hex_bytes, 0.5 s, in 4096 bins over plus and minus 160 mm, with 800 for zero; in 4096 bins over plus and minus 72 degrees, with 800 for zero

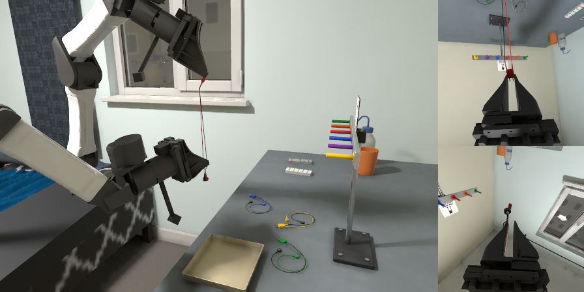R -44 250 716, 72 -20 66, -67 6 74, 12. L -38 27 711, 84 54 -3, 3 1 100, 13. Camera 446, -1 28 96, 100 2 0

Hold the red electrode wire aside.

8048007FF800800800D6E800800800800800800DBD
